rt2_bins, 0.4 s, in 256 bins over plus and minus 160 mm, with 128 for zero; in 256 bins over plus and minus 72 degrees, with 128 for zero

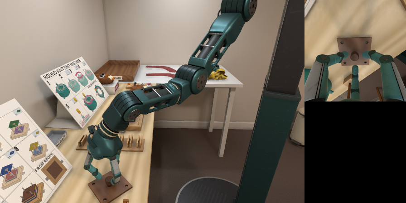R 299 537 50, 1 0 -100, -76 -64 -1, 42, tips 0 -29 152, 25 15 152, -25 15 152. Base. Camera -50 853 503, 47 -78 -41, -86 -51 -1

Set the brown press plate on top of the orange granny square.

0 127 128 112 128 129 128 206 128 132 128 124 126 128 132 126 128 128 128 128
